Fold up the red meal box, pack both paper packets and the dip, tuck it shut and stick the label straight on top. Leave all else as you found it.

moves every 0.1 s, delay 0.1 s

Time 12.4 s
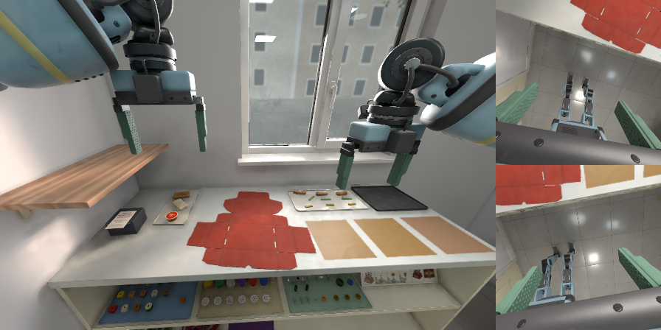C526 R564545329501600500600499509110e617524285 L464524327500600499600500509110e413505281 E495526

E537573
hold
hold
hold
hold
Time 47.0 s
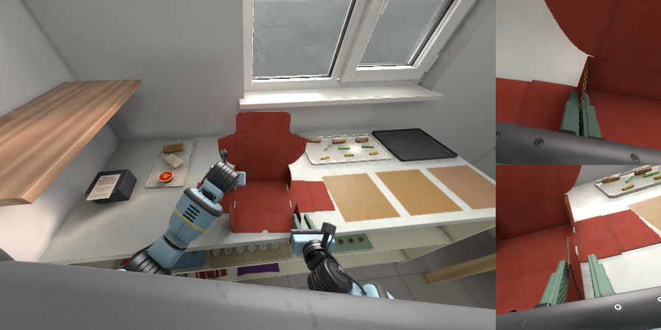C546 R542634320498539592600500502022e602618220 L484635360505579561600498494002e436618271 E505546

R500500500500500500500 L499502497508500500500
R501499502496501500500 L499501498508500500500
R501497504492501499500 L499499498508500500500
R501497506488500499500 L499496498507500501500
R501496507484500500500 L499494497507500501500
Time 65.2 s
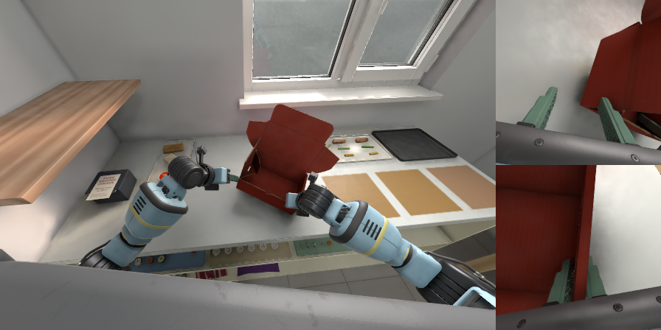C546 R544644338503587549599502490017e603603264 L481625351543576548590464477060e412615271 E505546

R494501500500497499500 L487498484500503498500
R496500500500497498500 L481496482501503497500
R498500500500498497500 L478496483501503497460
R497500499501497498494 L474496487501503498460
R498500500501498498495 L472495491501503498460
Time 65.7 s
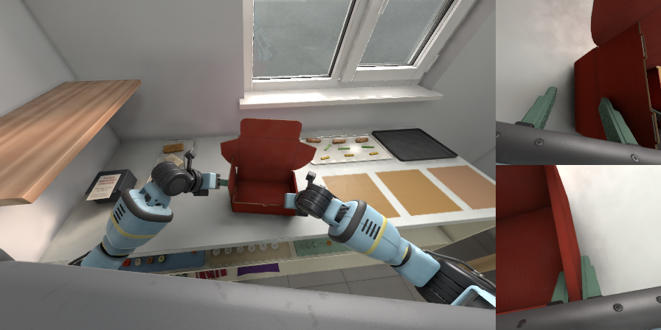C546 R542644338501587549600502494010e602603265 L474623344548574547588461472055e403615264 E505546

R499500500500498499495 L470494496501502498460
R499500500500499499495 L469494501501502498500
L469497508501503498500
L471500513500503498500
L476502515500502498500
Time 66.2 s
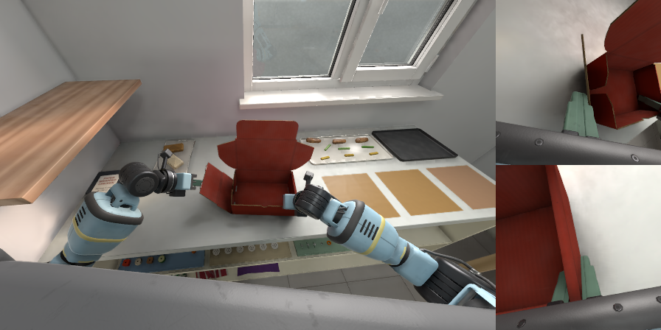C546 R542643338502586550600499497009e602603265 L458620344553571546585458467000e390610258 E505546

L481503514501501498500
L489503509501501499500
hold
hold
hold
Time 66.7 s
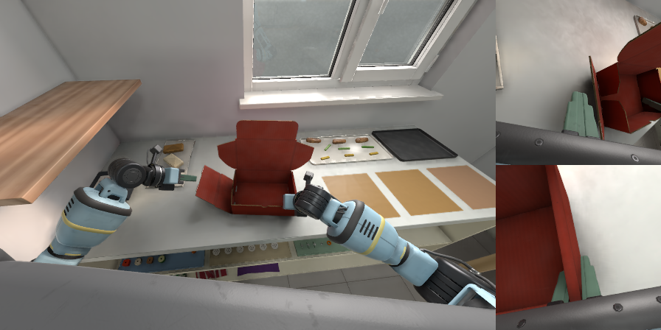C546 R542643338502587550600499497009e602603265 L449621349556569545583456465000e387607258 E505546

hold
hold
L501501497
hold
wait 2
R500503500 L504509500
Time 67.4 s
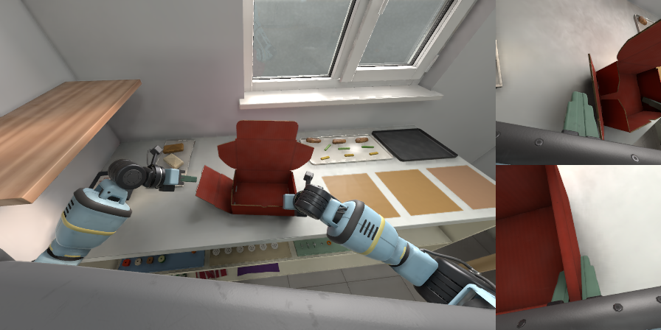C546 R542643338502587550600499497009e602603265 L450621348556569545583456465000e387608257 E505546

R500505500 L508518501499499500500
R500507500 L513522501
R500509500 L514518501499499499500
R500512500 L517508501499499499500
R500514500 L518497501
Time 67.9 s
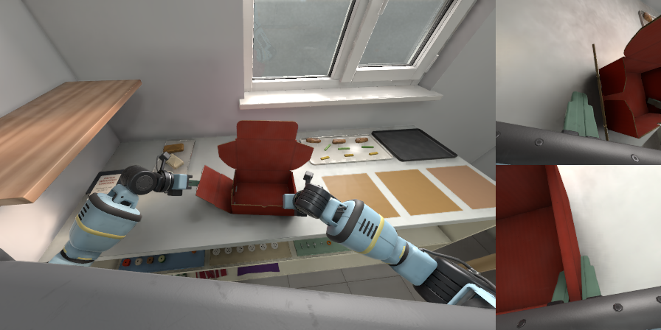C546 R542644339502587550600499497009e602603266 L455629349556569545583455466000e391611257 E505546

L517490501
L516487501500500500514
L517484501499500500500
L519484499498500500536
L518487498499500499500
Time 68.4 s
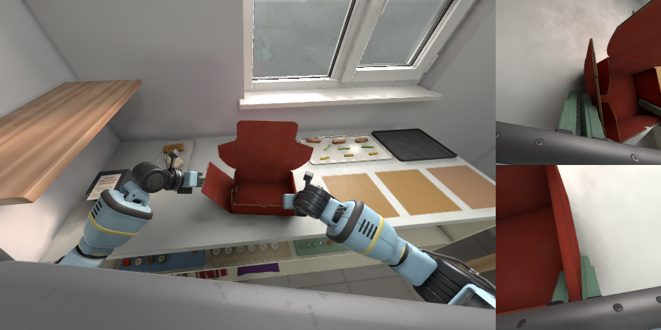C546 R542644339502586550600499497009e602603266 L464624349556570545583455467013e396612262 E505546

L515490498499501498532
L513493498499501498500
L512494498498501498500e509502504
L507497499
hold
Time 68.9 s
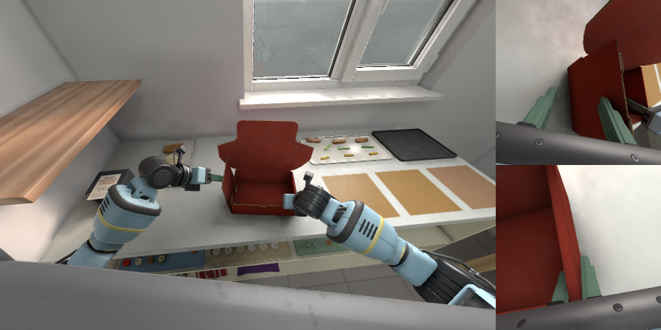C546 R542644339502586550600499497009e602603266 L472619347558570542581452468059e400613266 E505546

hold
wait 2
L501500502
L501499503
hold
L500500503
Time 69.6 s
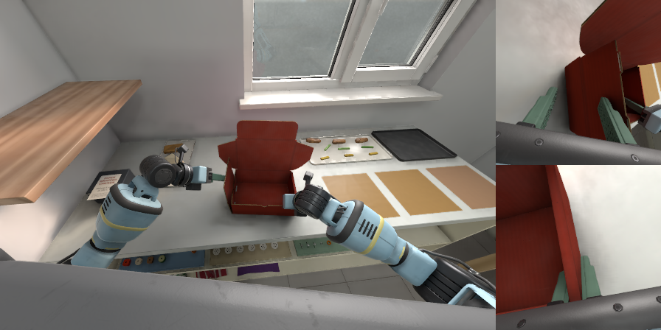C546 R542644339502586550600499497009e602603266 L472619347558569542581451468059e401613266 E505546

hold
hold
L513501500500500500511
L526502499
L531507499
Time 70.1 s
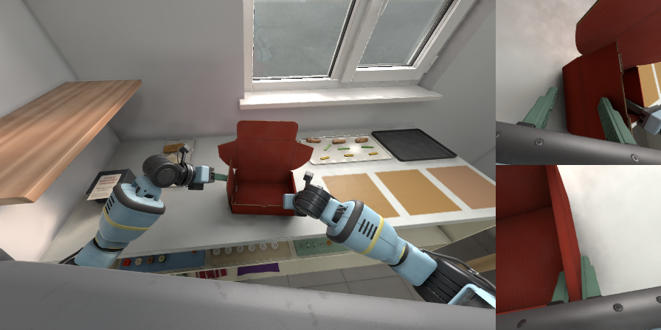C546 R542644339502586550600499497009e602603266 L476619347559569542581451467066e402613267 E505546

L528511501
L525515501500499502500
L522516502500497505496
L518515503499495509500
L513513504498492513490
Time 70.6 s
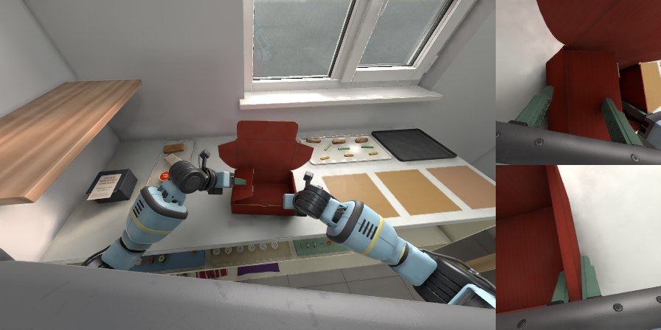C546 R542644339502586550600499497009e602603266 L489625347553572544584456470070e412616269 E505546

L507511504497491515500
L502511504498490515483
L499513505499490516500
L498515505499491516489
L499516507499491515500
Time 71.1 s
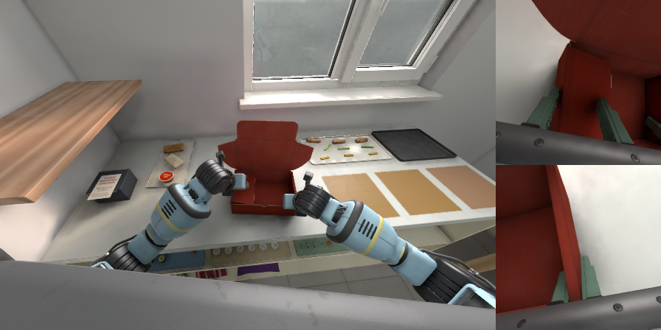C546 R542644339502586550600499497009e602603266 L490630349523584549597481486050e423615275 E505546

L499518508500492514492
L496518511500493513500
L494520512499493511490
L491517510500494509460
L493515505500496507500
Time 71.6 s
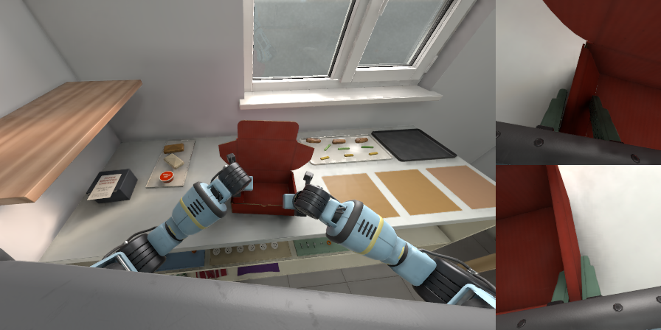C546 R542644339503586551600499496009e602604266 L487638353495586550600506501029e431613280 E505546

L493513503
L491512503
L489510502
L488507502
L488504502
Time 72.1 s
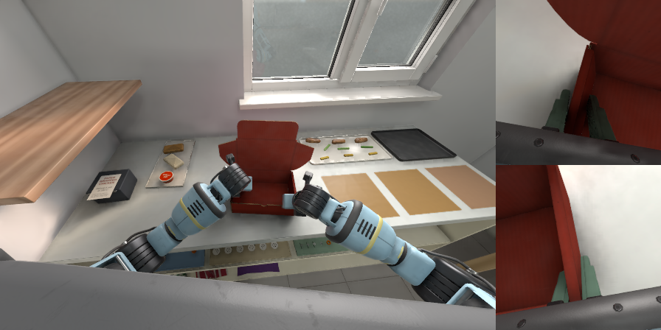C546 R541644339503586551600499496009e601604266 L486638353495586551600506501025e431613280 E505546

L488502503
L490501504
L492501504
hold
R500514499499499500500
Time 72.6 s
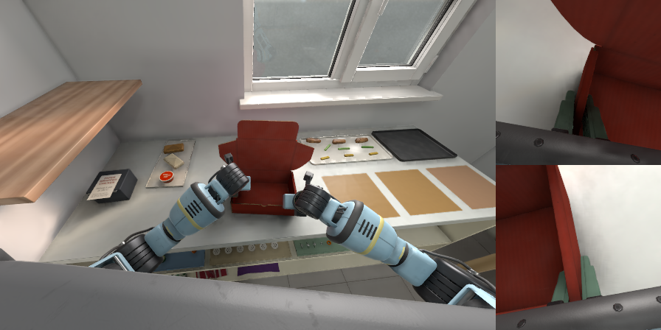C546 R542644339502586551600500496009e602604266 L485637353494586551600507501012e430613280 E505546

hold
hold
R500506498499500500531 L496503505499497504509
R501498497499500501500 L497504506499498504500
R501493500 L498506505499499503509
R501490509 L499508501499499501509
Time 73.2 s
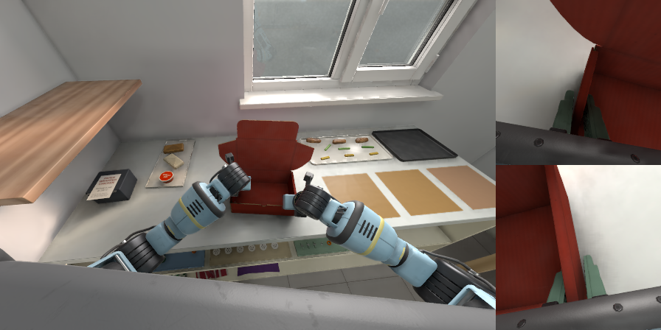C546 R542643338502587550600500496024e602603265 L484637353491586550600510501015e430612280 E505546

R502493527500501498500 L499511500
R503499541500502496500 L499514500
R503506531499503495500 L499517500
R503513511499504494500 L499519499
R502516501500503494500e493502503 L499518499500500501509
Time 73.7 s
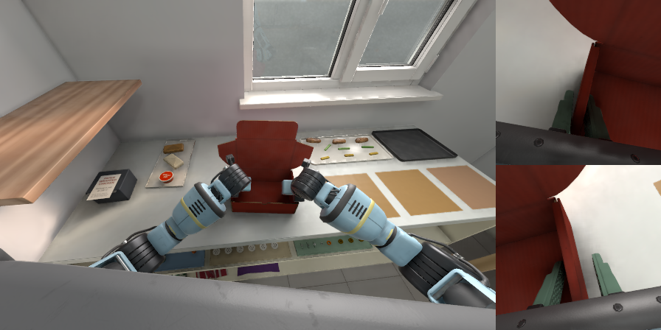C546 R543641351507587549600496493040e596601272 L484641354491586550600510501016e431613279 E505546

R502517499500502496500 L499518499
R500521499 L499520499
R499523499 L499520499501500501510
L499520499501500501507
R500522500 L500520500
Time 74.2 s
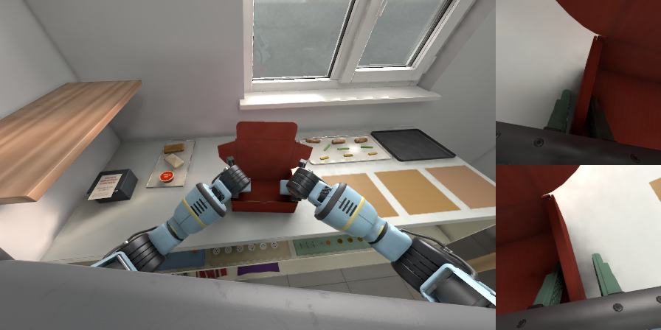C546 R544644353512587548599491491040e594601276 L484643355491587548600510501027e431613281 E505546

L499521501
L499521501
L499521501
hold
hold
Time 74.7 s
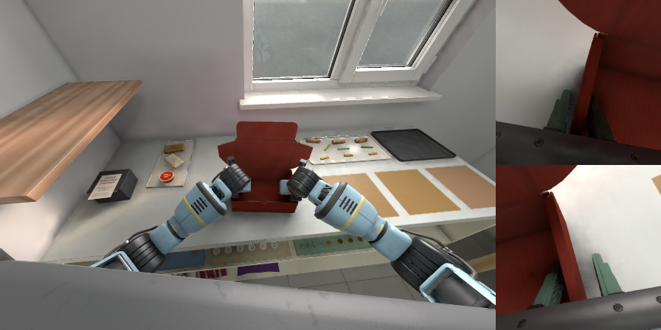C546 R544644352512588546599491491040e594601276 L484643355491588546600509501023e432613281 E505546

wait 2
R500505501504501498497 L499504502506499501514e493502496
R499490499505500498497 L499489501
R499477497508497499500 L499474500506499500500
R500466494509494501500 L499462498504498499500
R502461490508490502500 L496457495501497499500
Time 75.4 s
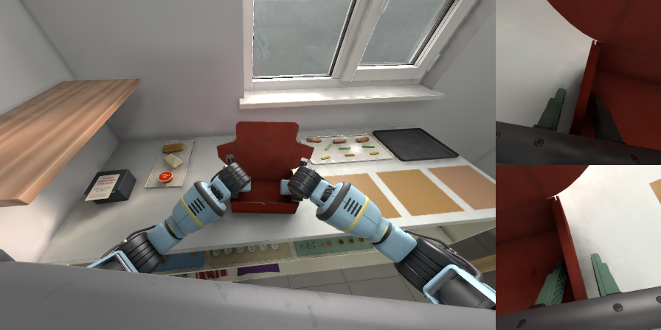C546 R543639349511587549599491493037e596600273 L484638352490587548599510502037e431612280 E505546

R504458491508487503538e529484491 L490457496499497498540
R513460499508486504500e535480489 L473470501498497498500
R523465507508485504500 L454487505497497498500
R530469513508485504500 L445498507497497498500
R534471517508486504500 L445501509498497498500e462496493
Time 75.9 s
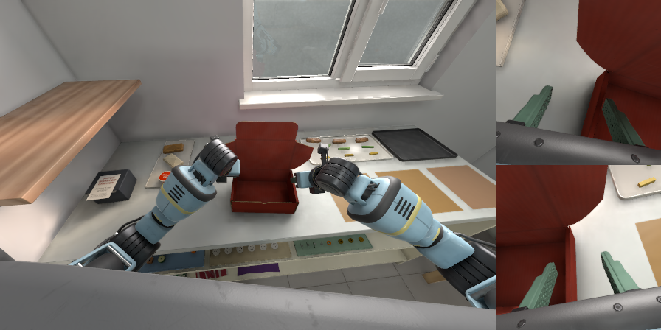C546 R549617348493578562599497516071e612591269 L472619353491588546600507507077e425608284 E505546

R535475517507487504500 L445504510498497499500
R533477517506488504500 L445505512497497499500
R526483514505490503500 L445509512497497498500
R518488510504493502500 L446511512498497498500
R510495505 L446515513498497499500
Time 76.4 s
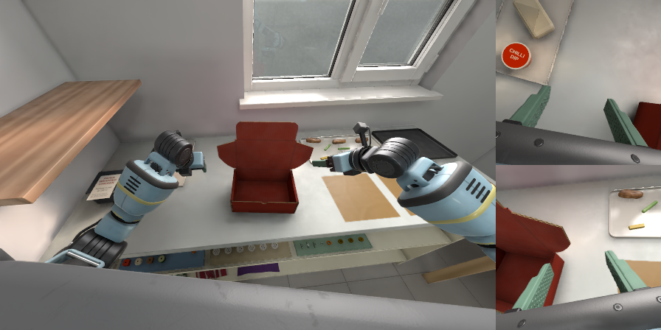C546 R566603358472569567592500538075e626580261 L443620359492590542599503512077e407606280 E505546

R503499501 L448517513498498499500
R500502500500500500500 L451521511497498498500
L454521510498497498500
L464518508499497499500
L474514506499498500500
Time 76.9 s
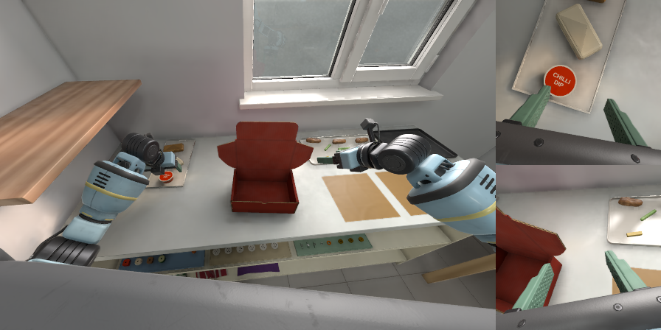C546 R568601359470568567591500541075e627579259 L416629365493592538599500517077e395604275 E505546

L486508503
L496503501
hold
hold
hold
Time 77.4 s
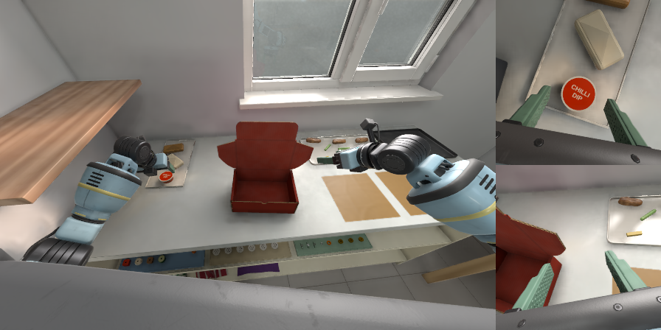C546 R568601359470568567591500541075e627579259 L408633367493593537598500519077e394603275 E505546

R500502500
R500503500 L500502498
R499503500
L500502499
hold
